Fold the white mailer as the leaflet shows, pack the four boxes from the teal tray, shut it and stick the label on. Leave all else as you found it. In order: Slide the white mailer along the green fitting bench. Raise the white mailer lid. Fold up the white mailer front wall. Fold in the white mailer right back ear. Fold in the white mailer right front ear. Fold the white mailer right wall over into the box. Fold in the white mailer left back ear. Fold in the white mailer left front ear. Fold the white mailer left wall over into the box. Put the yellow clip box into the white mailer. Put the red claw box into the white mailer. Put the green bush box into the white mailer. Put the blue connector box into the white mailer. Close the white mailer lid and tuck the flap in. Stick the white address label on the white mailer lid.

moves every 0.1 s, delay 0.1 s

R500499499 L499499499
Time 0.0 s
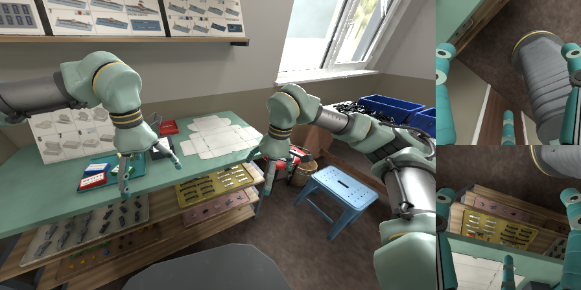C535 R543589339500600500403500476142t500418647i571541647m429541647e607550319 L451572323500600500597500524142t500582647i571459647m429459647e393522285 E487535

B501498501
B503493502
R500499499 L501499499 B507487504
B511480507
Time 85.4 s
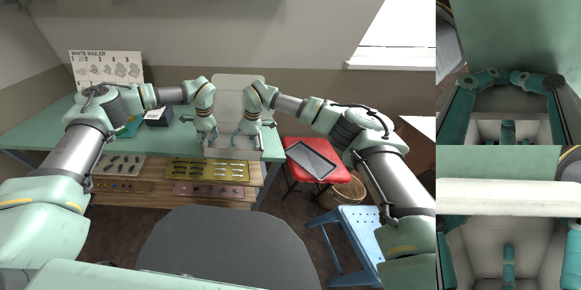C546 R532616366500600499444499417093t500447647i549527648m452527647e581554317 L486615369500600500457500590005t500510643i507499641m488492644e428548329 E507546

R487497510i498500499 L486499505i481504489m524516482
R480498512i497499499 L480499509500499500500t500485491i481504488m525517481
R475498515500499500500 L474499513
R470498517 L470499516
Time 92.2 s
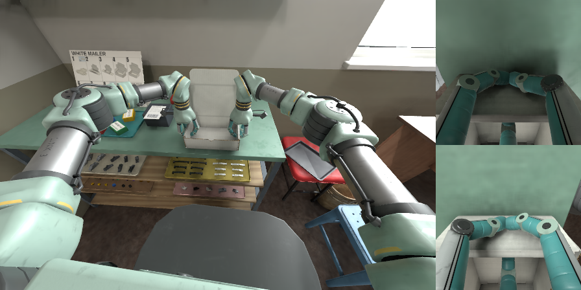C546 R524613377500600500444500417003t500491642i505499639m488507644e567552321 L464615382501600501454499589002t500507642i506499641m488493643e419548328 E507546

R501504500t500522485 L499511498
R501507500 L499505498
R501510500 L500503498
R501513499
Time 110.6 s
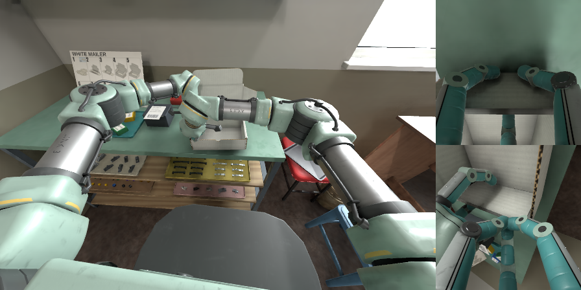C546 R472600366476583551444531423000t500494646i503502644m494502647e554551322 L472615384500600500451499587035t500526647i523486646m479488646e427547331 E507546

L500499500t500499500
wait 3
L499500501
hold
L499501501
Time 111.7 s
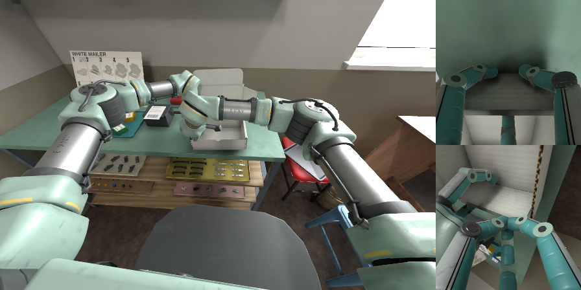C546 R472600366476583551444531423000t500494646i503502644m494502647e554551322 L472615384500600500451499587034t500525647i522487646m479488646e427547331 E507546

R503492497t500531476i466480465m539479459
R512480490t500524483i473484476m531483471 L500499500
R524469482t500508495i490494493m512494490
R539465475t500490500i508505500m492505499
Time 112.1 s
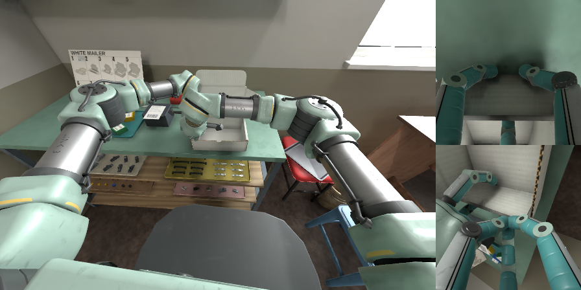C546 R475596362476583550444530423000t500494646i505503646m495503647e558547320 L472615383500600500452500587034t500525647i522487646m479488646e427546329 E507546

R551470471t500495501i505503501m495503500
R557477470t500488501i511507501m489506500
R556481472t500488501i511507501m489507501
R541487479
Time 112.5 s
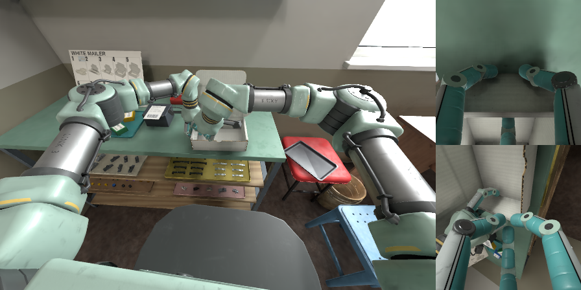C546 R492587354476583551444531423018t500482647i514508646m486508646e575541318 L472615383500600500452500587034t500525647i522487646m479488646e426546329 E507546

Rt500495500
R509497494
hold
Rm499500500
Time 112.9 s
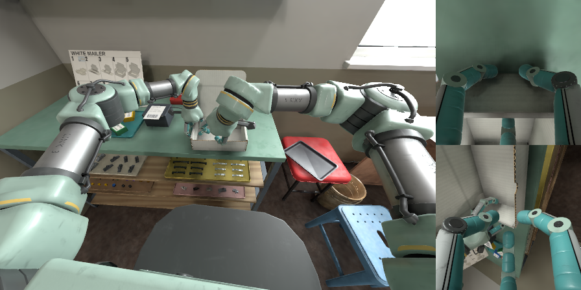C546 R497586351476583550444530423030t500477647i519511646m481512646e581540316 L472615383500600500452500587034t500525647i522487646m479488646e426546329 E507546

hold
hold
hold
R500498500
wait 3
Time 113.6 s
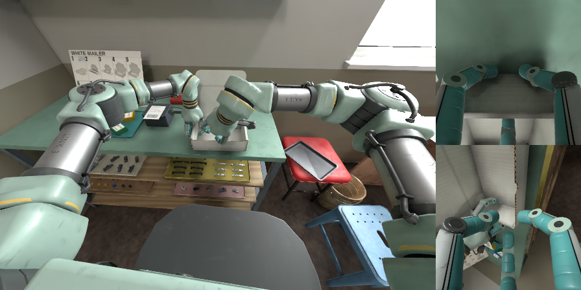C546 R497586352476583550444530423030t500477647i520512646m480512646e581540316 L472615383500600500452500587034t500525647i522487646m479488646e426546329 E507546

R522498490498499498500t500496500i504502500m497502500 L501488499t500504500i504498500m496498500
R543497481495498495500m496502500 L502476498
R561497474493497493500t500493500i506503500m494503500 L503460498t500512500i511494500m489494500
R566496471492497493500t500496500i504502500m497502500 L503448496t500503500i503498500m496498500
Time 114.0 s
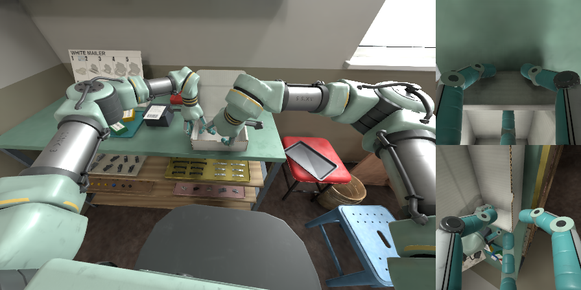C546 R508585347479586546447530421038t500473647i523513646m477513647e590538313 L472609383500600500451500587044t500530647i526485646m475485646e427543329 E507546

R568497471492497493500t500493500i506504500m494504500 L500440495500499500500t500509500i508495500m491495500
R567497471492497493500t500496500i504502500m496502500 L493439494499497500500t500503500i503498500m497498500
R567497471491497492500t500493500i507504500m493504500 L476451492498491500500t500512500i510494500m490494500
R566497471491497492500t500497500i503502500m496502500 L457468491497484500500t500503500i503499500m497498500
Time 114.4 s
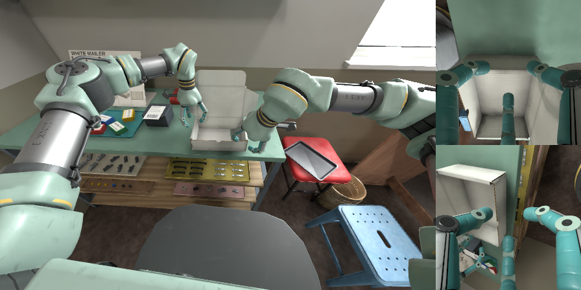C546 R530585338484591538452527417051t500466647i529517646m471517647e607536303 L470591382500600500449500586060t500538647i533481646m467481647e425532327 E507546

R566497471491497492500t500492500i507504500m493504500e547491458 L442484490496479500500t500510500i509495500m491495500
R566497471491497492500t500496500i503502500m497502500 L436492489496476501500t500503500i503498500m497498500
R566497471491497493500t500492500i508504500m493504500 L433495489496475501500t500511500i510494500m490494500
R566497471491497493500t500497500i503502500m497502500 L437497489496476502500t500509500m492495500
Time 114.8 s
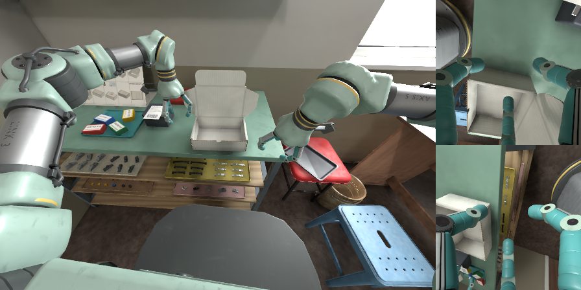C546 R552584329491595529457522413064t500459647i534520646m466520647e623533289 L451587378500600496429503570076t500547647i540477647m460477647e412529322 E507546

R567497471491497493500t500492500i508505500m492505500 L454498492497483501500i507496500m493496500
R567497471491496493500t500497500i503502500m497502500
R567497471491496493500t500491500i508505500m492505500
R564497473492497494500i506503500m494503500 L498499499
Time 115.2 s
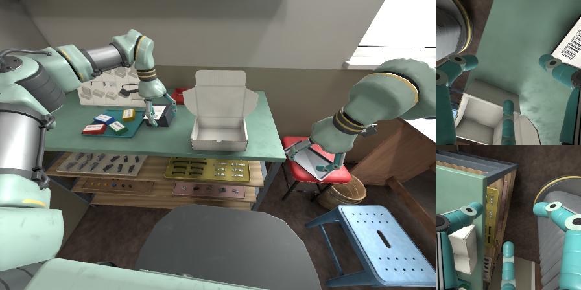C546 R574584321498598519462517409078t500453647i541524646m460524647e635533272 L439587377500600493419504559092t500554647i546473647m454473647e405529319 E507546

R545498480494498495500
R524498488
hold
hold
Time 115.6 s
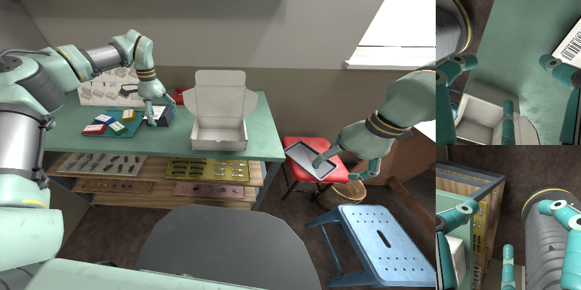C546 R585583316501599514464514408089t500448647i545526646m455526647e639534263 L439586377500600493419504559092t500554647i546473647m454473647e405529319 E507546

R500499499
R500499499500500500500
hold
hold
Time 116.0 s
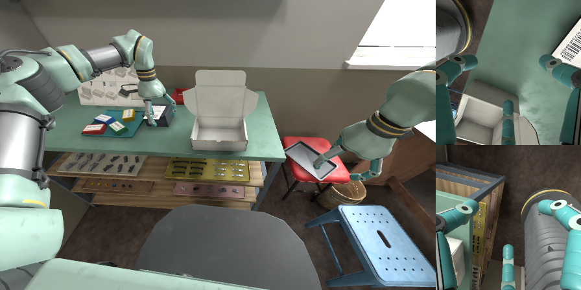C546 R586583316501599514464514408089t500448647i545526646m455526647e639534263 L439587377500600493419504559092t500554647i546473647m454473647e405529319 E507546

hold
R498499499 L499498498
hold
hold
hold
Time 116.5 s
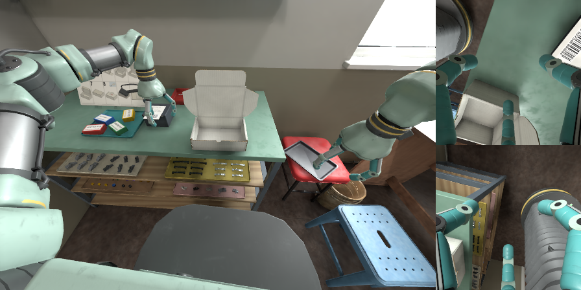C546 R585584316501599514464513408089t500448647i545526646m455526647e639534263 L439586377500600493419504559092t500554647i547473647m454473647e405529319 E507546

hold
B502503501
B510512504
B519523509
B528534513
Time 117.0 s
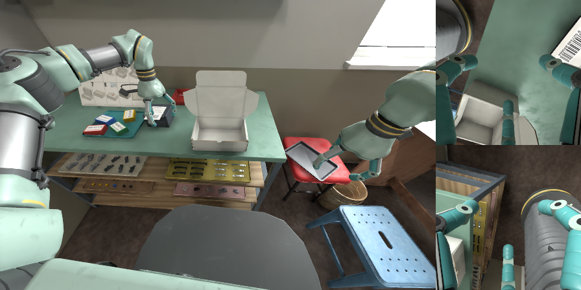C546 R585584316501599515464514408089t500448647i545526646m455526647e635534268 L438585377499600494419503559092t500554647i547473647m454473647e401530322 E507546

B533542516
B536545517
B534542517
B529536515
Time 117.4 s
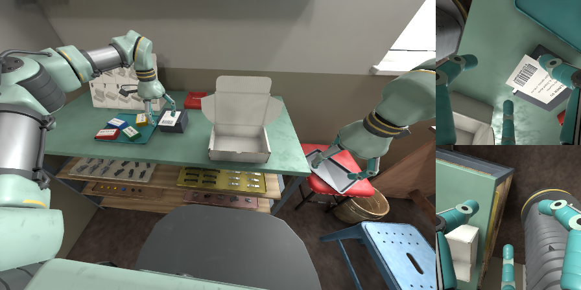C546 R585584316502599514465513407089t500448647i545526646m455526647e637534266 L439587377500600493419505559092t500554647i547473647m454473647e403529319 E507546

R504498495 B522527511
B512515506
hold
hold
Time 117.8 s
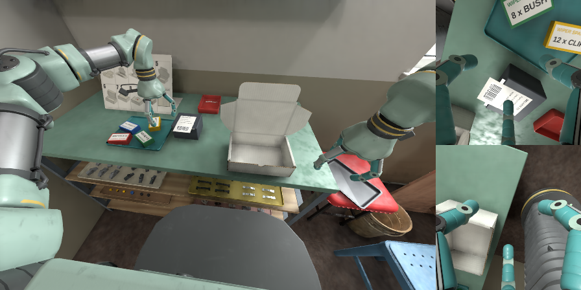C546 R586583315502599514464513407089t500448647i545526646m455526647e641534261 L440587376500600493419505559092t500554647i547473647m454473647e406529317 E507546

hold
L499500500
hold
hold
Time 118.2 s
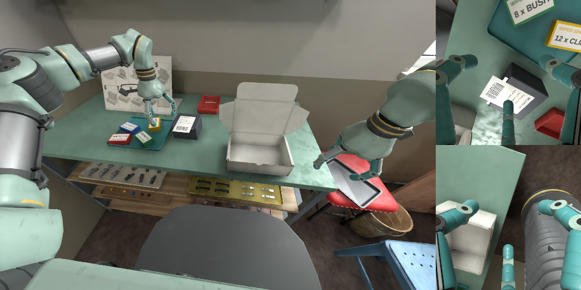C546 R585583316501599514464514408089t500448647i545526646m455526647e638534264 L439586377500600493419504559092t500554647i547473647m454473647e404529319 E507546

hold
hold
hold
hold
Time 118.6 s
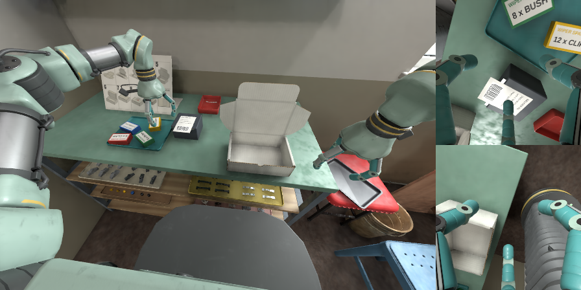C546 R585583316501599514464513408089t500448647i545526646m455526647e639534263 L439586376500600493419504559092t500554647i547473647m454473647e405529318 E507546

hold
hold
hold
L487501516504481501500
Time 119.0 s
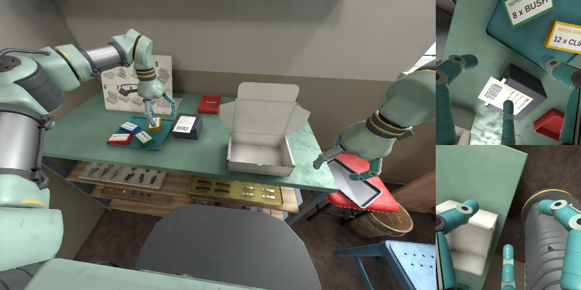C546 R586583316501599514464513408089t500448647i545526646m455526647e639534263 L439586377500600493419504559092t500554647i547473647m454473647e405529318 E507546

L474504534509461502500
L464507549512446501500
L461511552513442500500
L465522546512448499500
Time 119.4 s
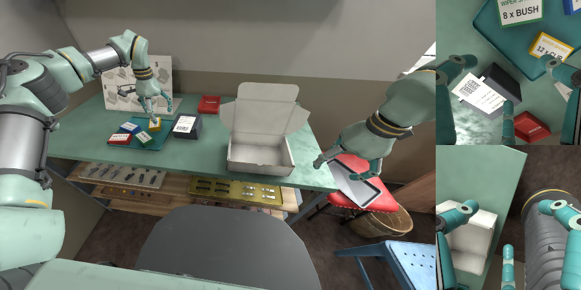C546 R586583316501599514464514408089t500448647i545526646m455526647e639534263 L431588388500600502402499522092t500554647i547473647m454473647e407533321 E507546

L472531536510458499500
L483527522507473499500
L491516510
hold
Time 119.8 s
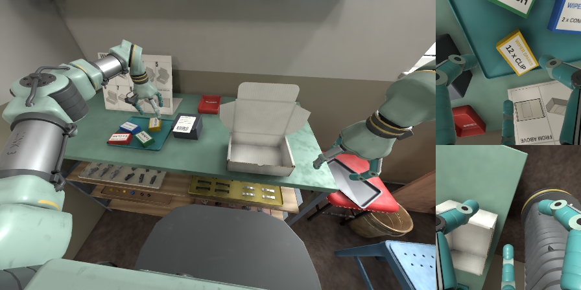C546 R586583316501599514464513408089t500448647i545526646m455526647e639534263 L423597399498599511403500478092t500554647i547473647m453473647e410540323 E507546

hold
hold
hold
L499510502
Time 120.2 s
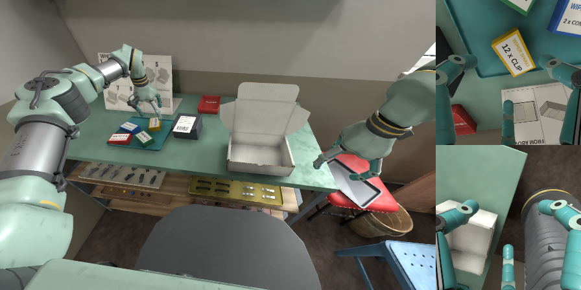C546 R586583316501599514464514408089t500448647i545526646m455526647e639534263 L422597400498599512403501475092t500554647i547473647m453473647e410540323 E507546

L499521505
L499530505
L500533502
L500532500500500500500
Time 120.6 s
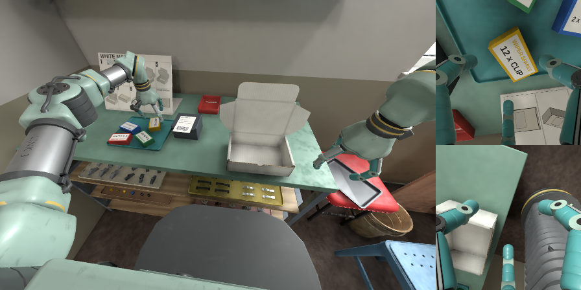C546 R586583316501599514464513408089t500448647i545526646m455526647e639534263 L422606402498599512403501476092t500554647i547473647m453473647e412545325 E507546

L499528498
L499519498
hold
hold
